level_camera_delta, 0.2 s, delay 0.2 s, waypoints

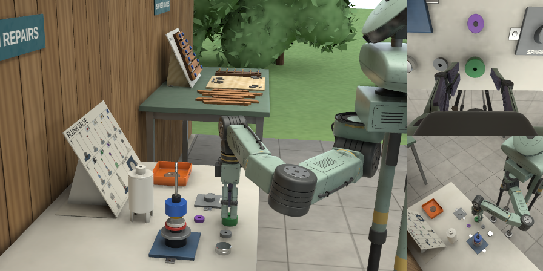R 90 640 1388, 0 100 0, 11 0 99, 66. Base. Camera 691, 1 29 96, 100 -2 0

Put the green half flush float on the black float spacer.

R501514500500500500500 B500500500
